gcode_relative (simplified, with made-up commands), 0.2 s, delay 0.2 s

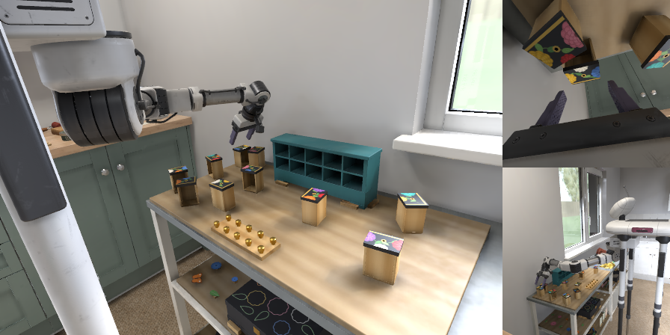R 814 340 128, 4 57 -82, -100 6 0, 76. Base. Camera 99 -490 427, 63 69 -36, 71 -70 -8

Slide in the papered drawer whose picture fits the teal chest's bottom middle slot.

G91 G1 X0.0 Y0.0 Z-17.4
